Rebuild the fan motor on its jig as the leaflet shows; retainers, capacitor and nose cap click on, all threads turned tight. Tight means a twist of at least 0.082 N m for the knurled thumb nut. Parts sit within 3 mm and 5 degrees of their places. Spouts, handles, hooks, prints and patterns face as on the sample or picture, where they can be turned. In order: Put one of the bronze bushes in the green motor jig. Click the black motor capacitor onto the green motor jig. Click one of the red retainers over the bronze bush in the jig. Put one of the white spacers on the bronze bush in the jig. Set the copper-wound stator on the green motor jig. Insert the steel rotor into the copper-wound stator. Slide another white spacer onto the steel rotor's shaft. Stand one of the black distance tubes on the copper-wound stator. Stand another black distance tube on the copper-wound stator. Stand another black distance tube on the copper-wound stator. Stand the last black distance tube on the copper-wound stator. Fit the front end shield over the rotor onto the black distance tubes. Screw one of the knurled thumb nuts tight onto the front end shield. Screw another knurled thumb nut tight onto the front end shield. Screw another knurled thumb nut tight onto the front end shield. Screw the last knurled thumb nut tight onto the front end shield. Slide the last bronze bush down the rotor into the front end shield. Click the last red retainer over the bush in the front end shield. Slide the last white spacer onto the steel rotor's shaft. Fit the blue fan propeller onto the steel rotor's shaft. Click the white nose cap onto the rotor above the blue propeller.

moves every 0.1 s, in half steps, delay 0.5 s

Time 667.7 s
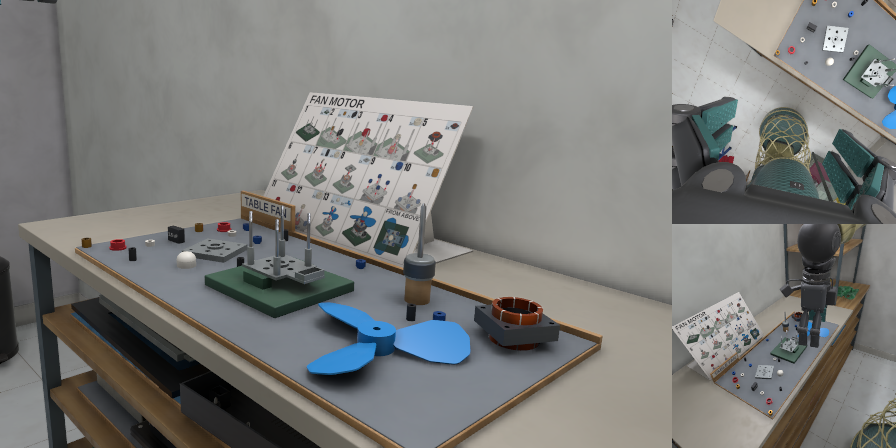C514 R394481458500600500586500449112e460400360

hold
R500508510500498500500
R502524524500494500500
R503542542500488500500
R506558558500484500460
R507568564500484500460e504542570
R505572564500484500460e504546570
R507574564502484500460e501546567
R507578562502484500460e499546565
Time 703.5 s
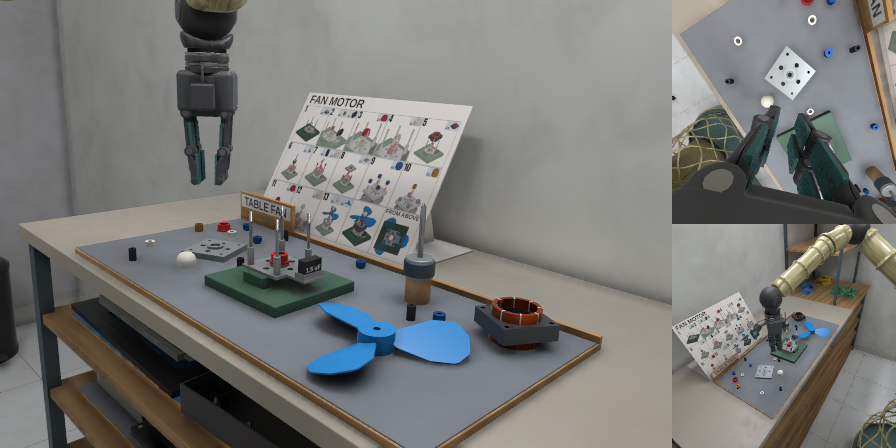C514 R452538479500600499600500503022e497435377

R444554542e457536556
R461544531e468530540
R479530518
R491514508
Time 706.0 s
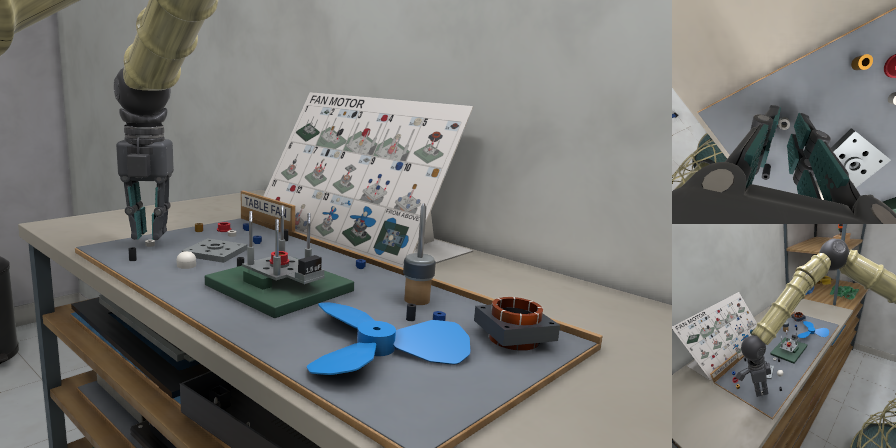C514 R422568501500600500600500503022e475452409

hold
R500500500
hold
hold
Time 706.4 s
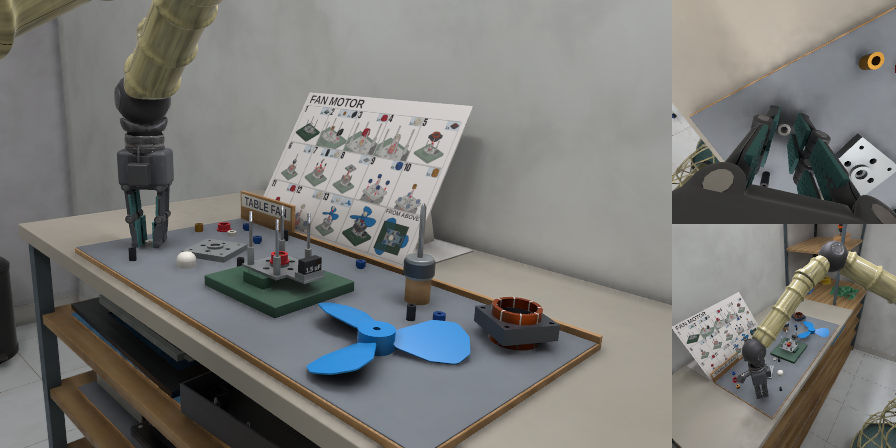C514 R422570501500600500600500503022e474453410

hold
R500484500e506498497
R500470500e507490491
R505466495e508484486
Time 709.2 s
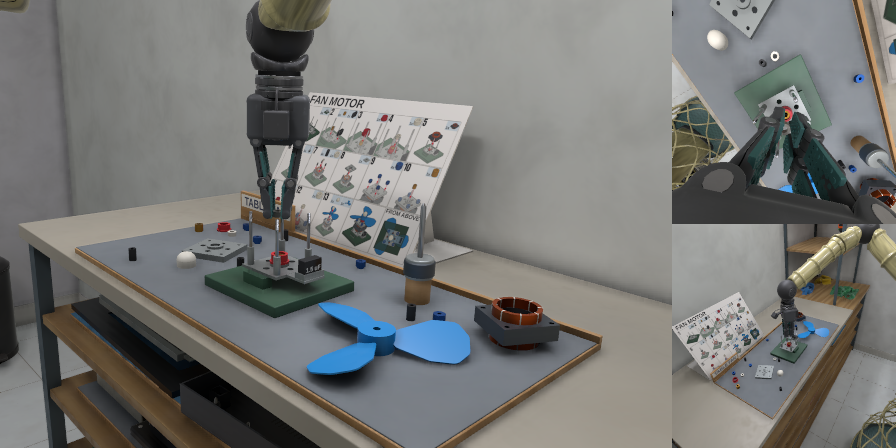C514 R483546456500600500600500503011e517439350

hold
hold
hold
R498498500
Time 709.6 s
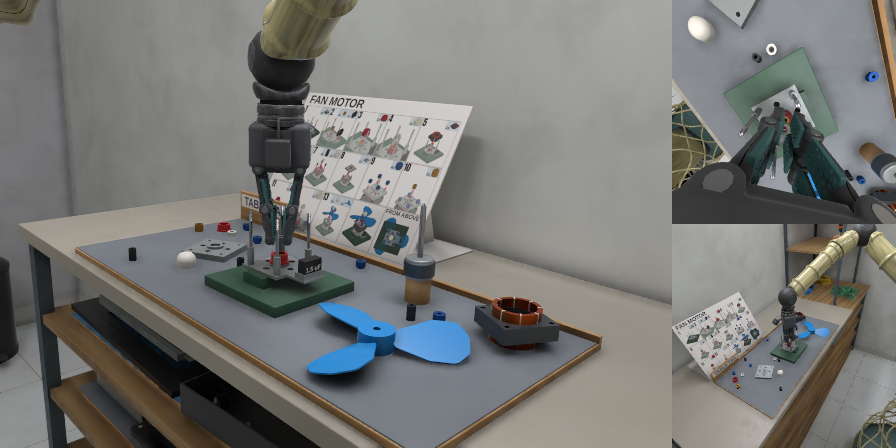C514 R484553455500600500600500503011e518442352

hold
R498500500
R498500500
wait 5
R500508502
R500516502
R500520500
R498518500
R498514500
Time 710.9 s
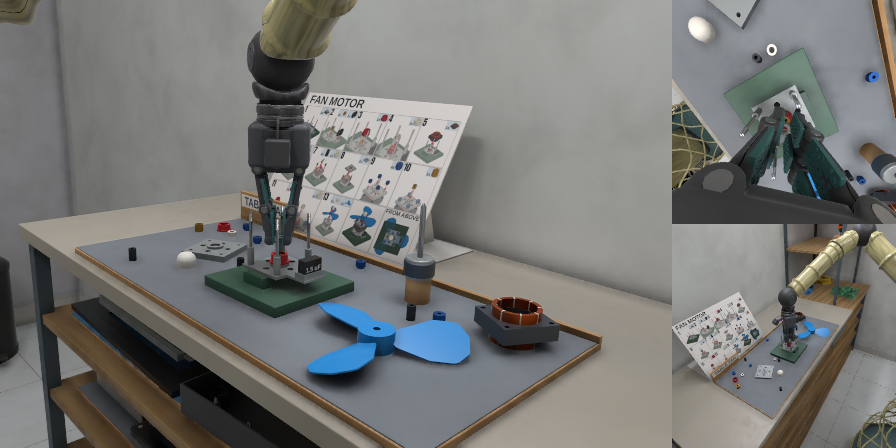C514 R483553455500600500600500503011e518442353

R498510500
hold
hold
R500504498
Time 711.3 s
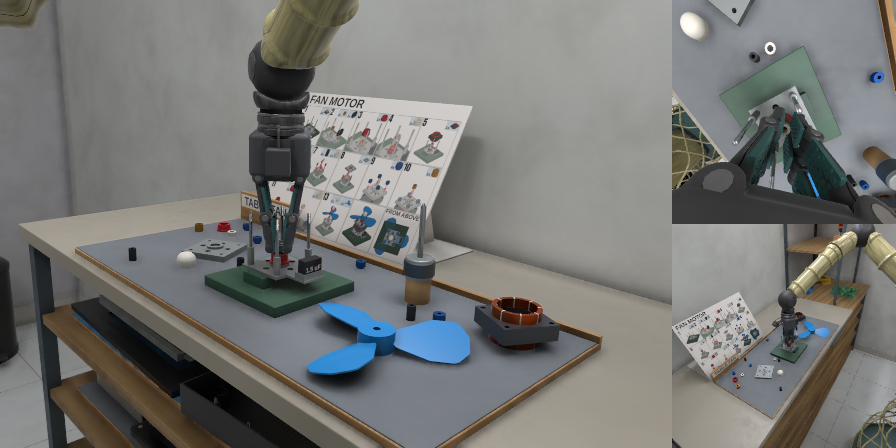C514 R484556455500600500600500503011e518443354

R500500498
hold
R498500500
hold
R500500498
hold
R502500500
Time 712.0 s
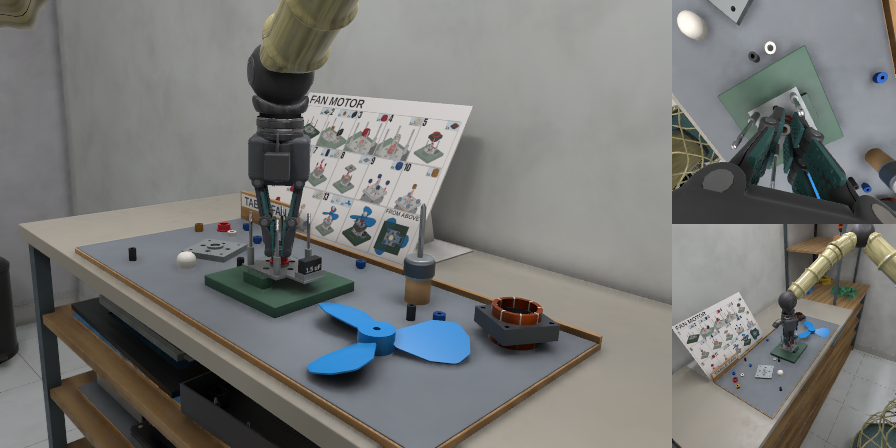C514 R483557455500600500600500503011e518443354

R501500504
hold
R498500500
R498500500e504506501
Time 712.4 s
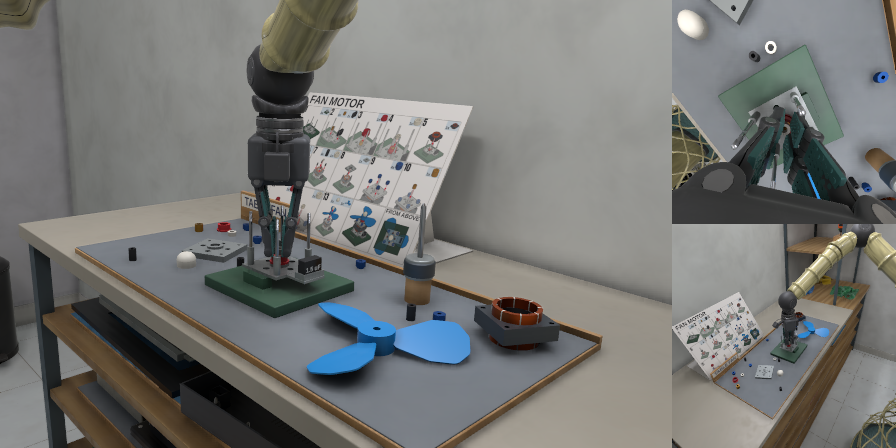C514 R483557455500600500600500503011e518443354

R498504500
R500506500
hold
hold
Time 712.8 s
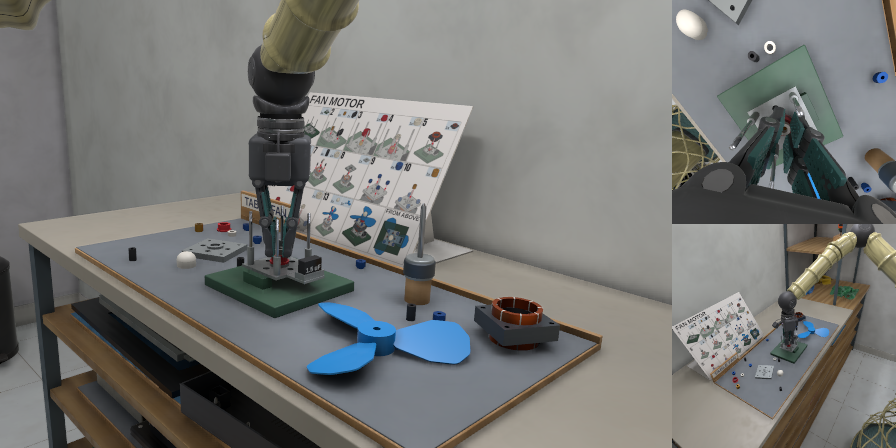C514 R484557455500600500600500503011e518443354

R500502500500498500509
hold
hold
hold
hold
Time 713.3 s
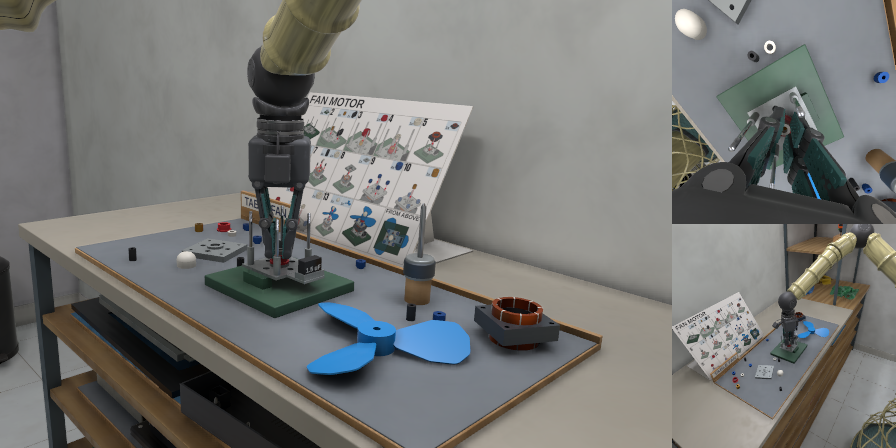C514 R483558455500600500600500503011e518444354

hold
R498486500
R500464500
R504432497e495478472
R511410494e497474462
R530406485500498500500e503478449
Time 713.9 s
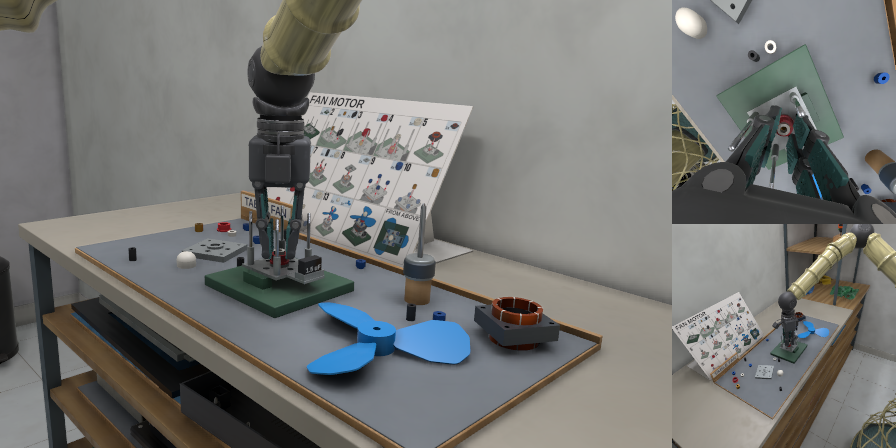C514 R484558455500600500600500504020e518444354

R549414477498496500500e512486439
R568434468498494500500e519498436
R583454461500492500500e525508433
R592476456500492500500e529518432
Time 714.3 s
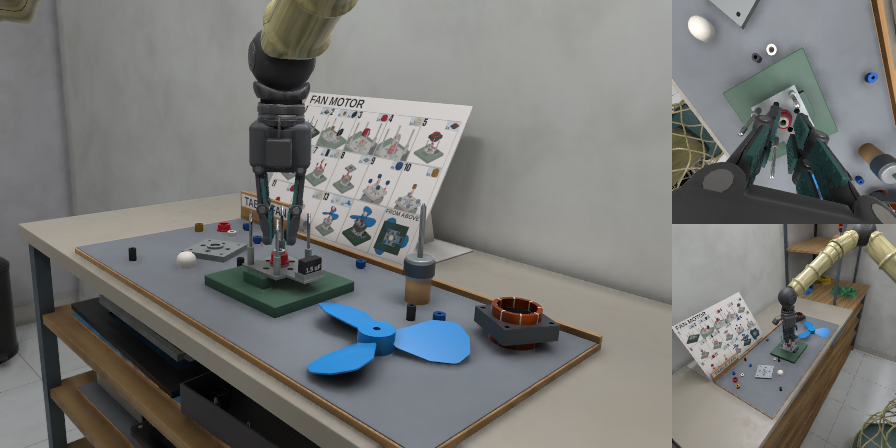C514 R484550455500600500600500504020e518441351

R595490453498490500540e529526436
R596504455498490498540e529530442
R596514457500492498540e527534447
R594522455500492498540e526536449
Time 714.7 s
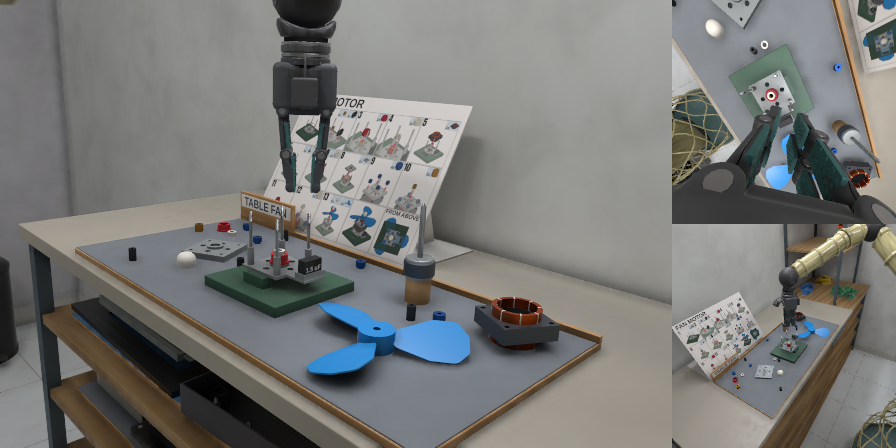C514 R494532451500600500600500507020e520438338

R594530455500492498525e524538453
R590536458500492500500e523538459
R588542458500492500500e522540464
R584548459500492498500e521540468
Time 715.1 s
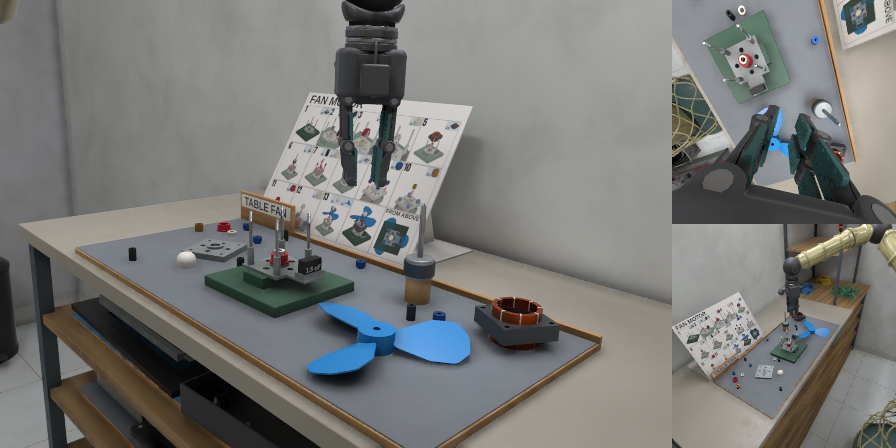C514 R517529440500600500599500514046e528445321

R581554462500492498500e520542472
R573560467500494498500e517540479
R560564471500496498500e514536485
R537554481500496498500e511526494
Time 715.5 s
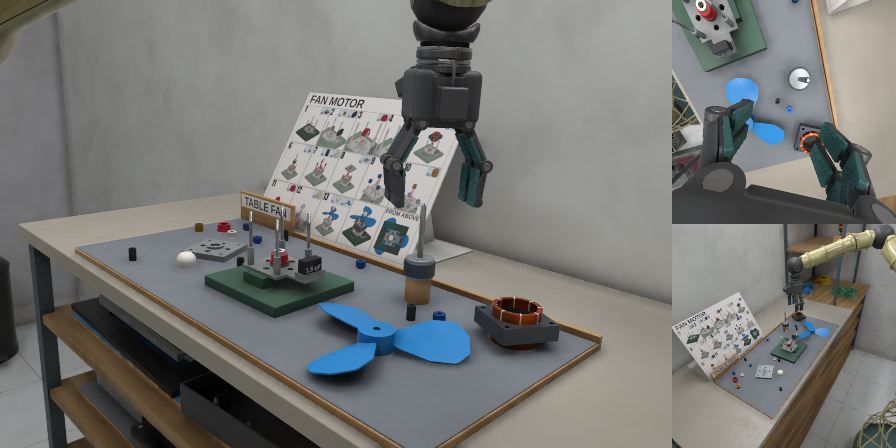C514 R535535432499600500598501520084e532452314

R519542491e508518501
R506524497
hold
hold
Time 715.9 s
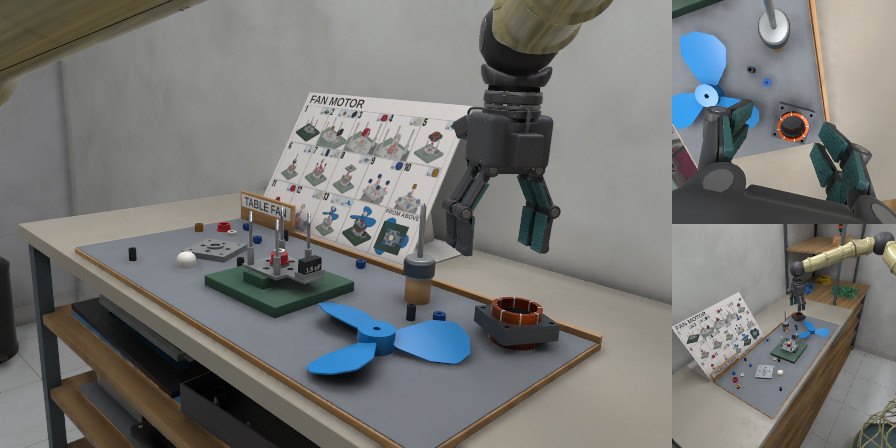C514 R553547423499600500597501525084e537461307

hold
hold
hold
hold
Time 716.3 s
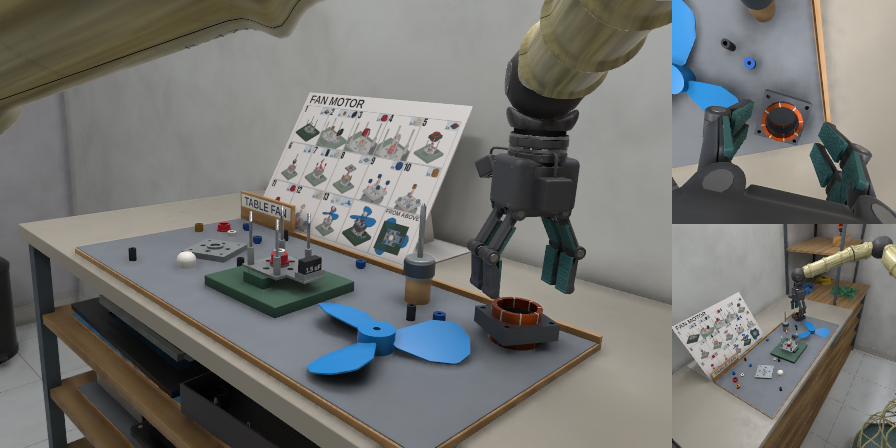C514 R559557420500600500596500527084e538465306

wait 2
R496510501
R496522499
R496532499
R498536500
R498534500
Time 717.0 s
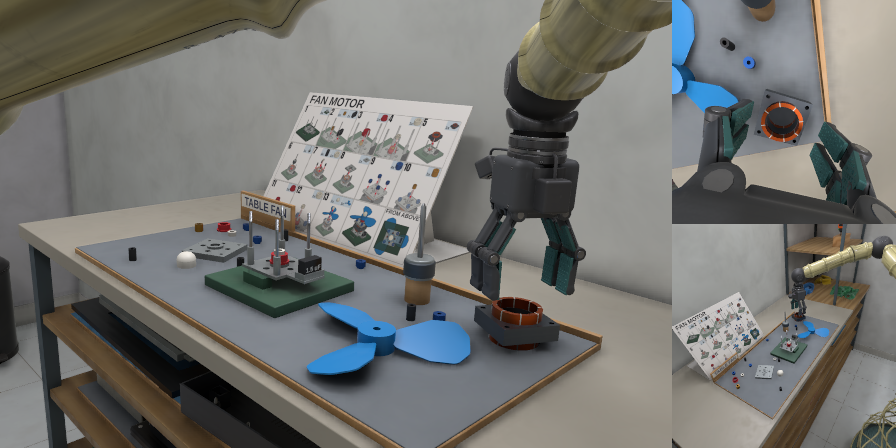C514 R559556420500600500596500527084e538465306

R498528500
R498516500
R498508500
hold
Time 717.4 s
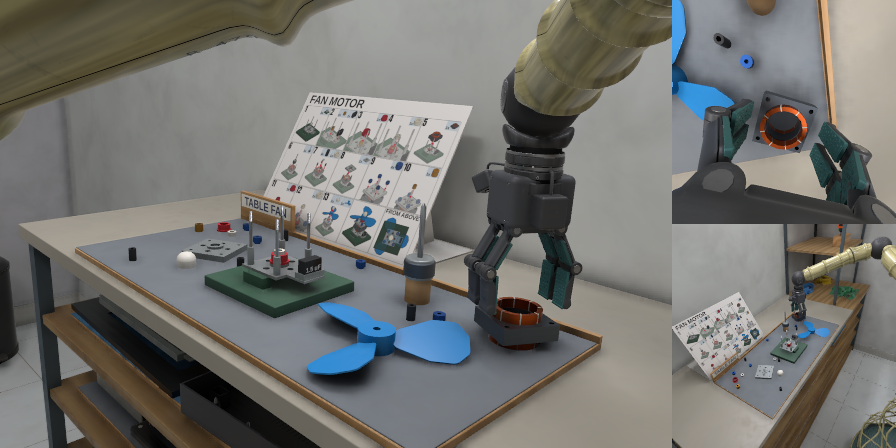C514 R558562420500600500596500527084e539466307

hold
R500498500500500500479
hold
hold
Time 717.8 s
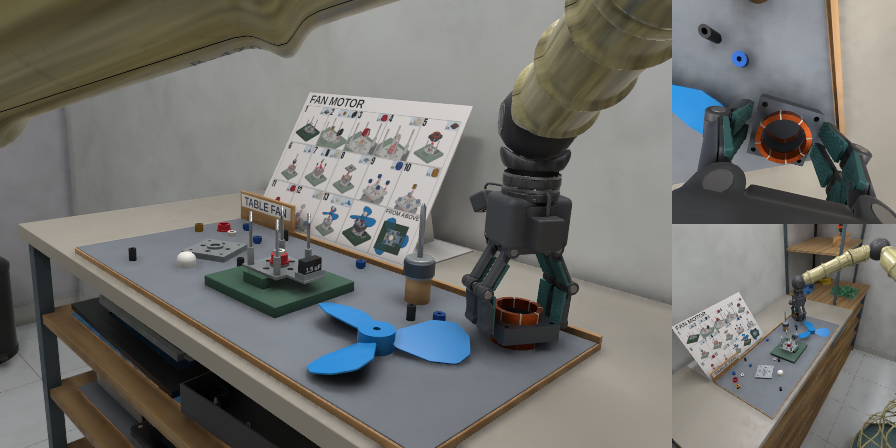C514 R558567420500600500596500527084e539468309

hold
hold
hold
R500480500e499500494
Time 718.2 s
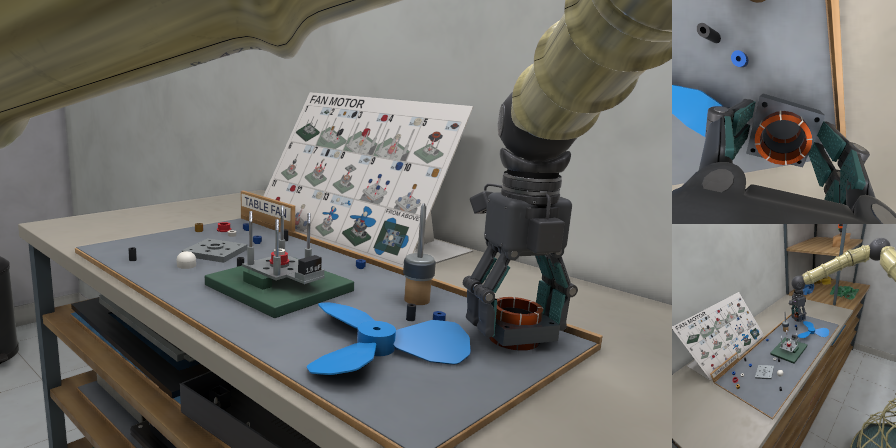C514 R558567420500600500596500527073e539468309

R498456500e496492489
R489424504500498500500e492478487
R477398510500496500500e488468492
R465394518500494500500
R452402525500490500500
R438414529500488498500
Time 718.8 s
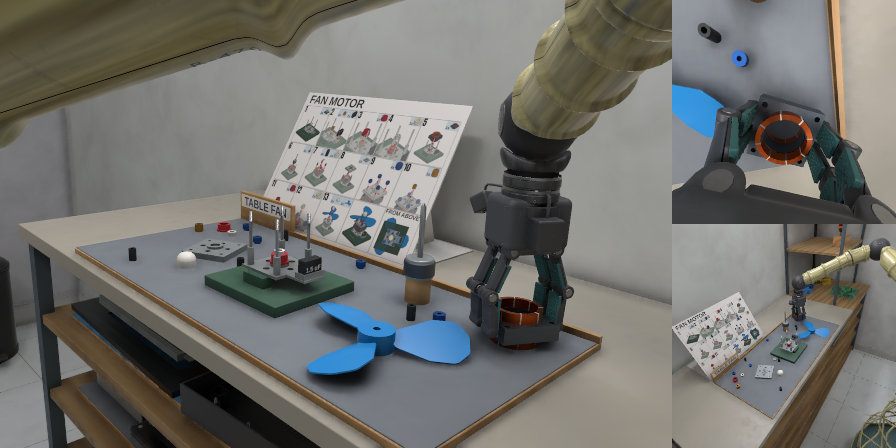C514 R558567420500600499596500527071e539468308

R429424533500486500500e484464523
R419436538500484500500e485468529
R414446541500482500500e484468535
R410456542500482500500e483468542
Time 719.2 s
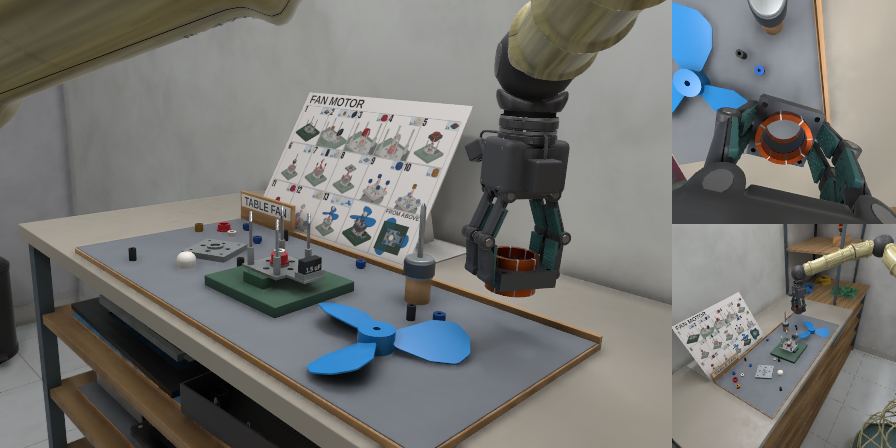C514 R555549422500600500596500530071e537462306

R406464545500480500500e482468546
R404474545500480500500e480472550
R404482545500480500500
R406490545500482502500
